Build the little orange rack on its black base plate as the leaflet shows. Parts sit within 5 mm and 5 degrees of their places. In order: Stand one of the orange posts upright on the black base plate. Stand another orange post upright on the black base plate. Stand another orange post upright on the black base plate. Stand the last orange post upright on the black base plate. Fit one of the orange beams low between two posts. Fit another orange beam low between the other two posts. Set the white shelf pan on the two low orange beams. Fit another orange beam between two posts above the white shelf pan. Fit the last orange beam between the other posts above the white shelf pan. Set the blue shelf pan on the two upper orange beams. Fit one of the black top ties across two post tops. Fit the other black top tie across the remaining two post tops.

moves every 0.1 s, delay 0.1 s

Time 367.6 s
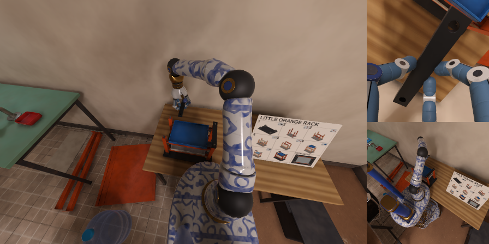C554 R493637379509599492401510513022t500475646i512511644m487511644e537555323

R472479463
R471485460500502500500
R471490458501502500500
R473495457502501500500
R474498455502501501500
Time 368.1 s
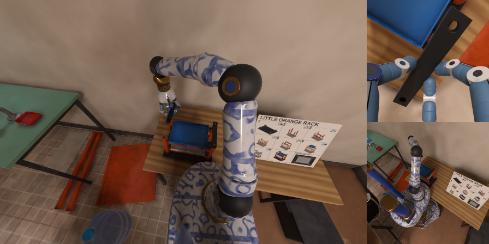C554 R478626358510599493402511515022t500475646i512511644m487511644e532545311

R477501456502501501500i498493498m503494498
R480503459503501501500
R486504469e498492486
R491505477502500501500i496494497m504495497e499495492
R497503489
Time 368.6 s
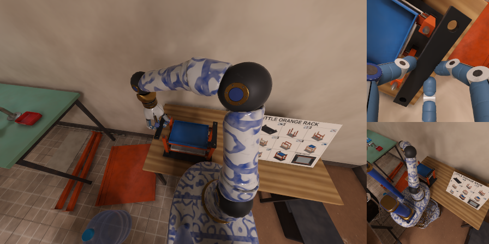C554 R468627338509600498402509517022t500475646i512511644m487511644e529538300

hold
hold
hold
R500500500
R501500501
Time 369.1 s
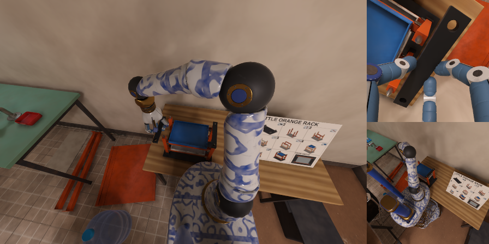C554 R466628334508600499402508517022t500475646i512511644m487511643e529537299

R506502507
R511503514500501499500
R514504518
R514504517500501500500
R511503514501501500500
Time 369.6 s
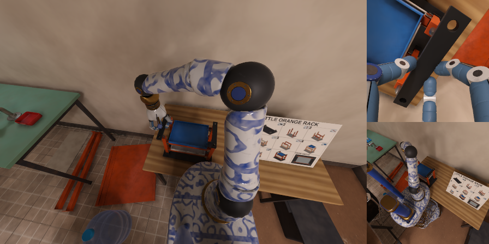C554 R470630339509600498402509518022t500475646i512511644m487511643e530538300

R508503510
R504504506m503494498
R503506503
R502507501
R500508500
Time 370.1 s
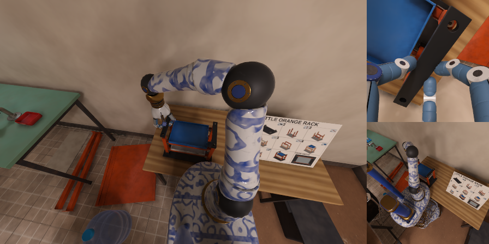C554 R474633344509600499402509519022t500475646i512511644m487511644e531539302

R500509500
R500509500
R500509500
R500509500
R500506500
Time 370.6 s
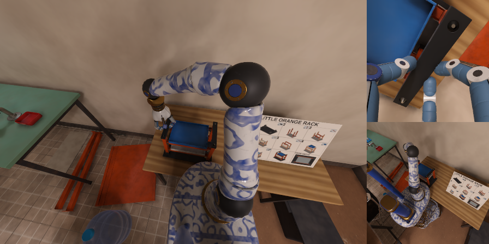C554 R474638344509600499402509519022t500475646i512511644m487511644e530540304

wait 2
Rt500508497i498495498m502496498
Rt500502499i506500501m495500501
Rt500494500i514504503m487504503
Rt500492500i517506503m484506503
Rt500491501i516506503m484506503
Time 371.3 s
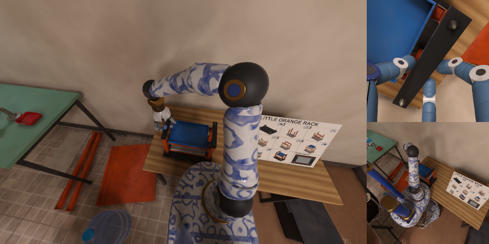C554 R474638344509600499402509519032t500472646i519512645m481512645e530540305

Rt500495500i508504501m492504501
Rt500499500i503501500
Rm501500500
Ri499500500m501500500
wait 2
R499488500t500494500i505503500m495503500
R498476499500502500500t500488500i510506500m490506500
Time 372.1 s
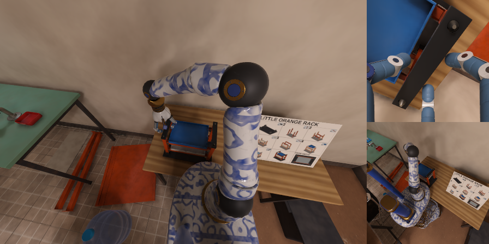C554 R474638344509600499402509519051t500467646i529517646m471517647e530540305

R499475496504511501500t500483500i515508500m485508500
R499480491507521501500t500482500i516509500m484509500
R499486486509528502500t500482500i517510500m483509500
R500490483510531503500t500482500i517510500m483510500
R500492483511533504500t500482500i517510500m483510500
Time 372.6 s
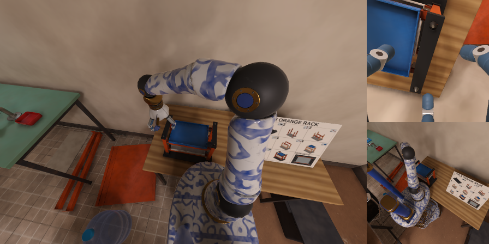C554 R473628340507599507414502550098t500442647i549528647m451528647e530535294

R500493483511533505500t500482500i516509500m483510500
R500494485510533506500t500486500i514508499m486508499
R500493485510532507500
R500492486511532508500t500494500
R500491485511532509500t500497500
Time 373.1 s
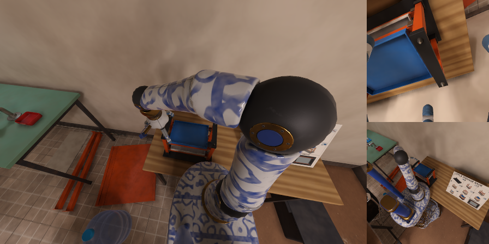C554 R473624332506597523459481589142t500420647i570541646m429541646e530529276

R499490484510532510500t500499500
R499489484510532510500
R499488483510532511500
R499488482510531512500
R500489482510529513500
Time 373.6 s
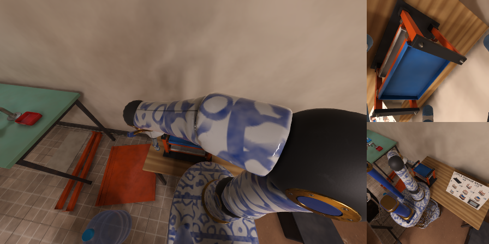C554 R473619324506593537514462592142t500418647i571541646m429541646e532527261

R500492483510527512500
R500495487508522510500
R500499493505515507500e499502488
R500500497503508504500e498501493
hold
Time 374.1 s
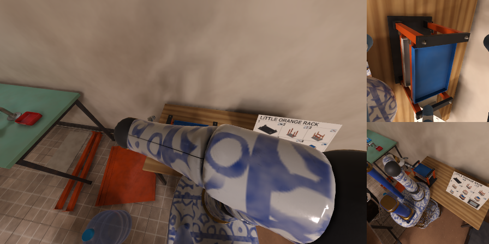C554 R473615317507587549559457568142t500418647i571541646m429541646e534528250

R500500500
hold
hold
hold
hold
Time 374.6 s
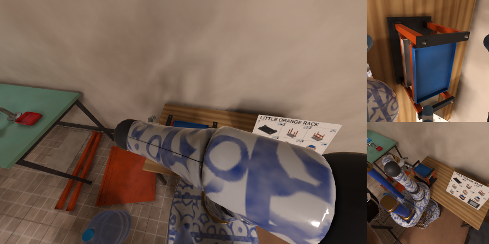C554 R473615317507587550560457567142t500418647i571541646m429541646e534528250

hold
hold
hold
hold
hold
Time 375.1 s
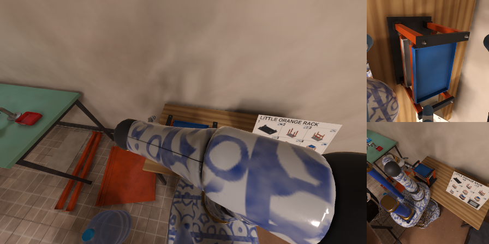C554 R473615317507587549560457567142t500418647i571541646m429541646e534528250

done
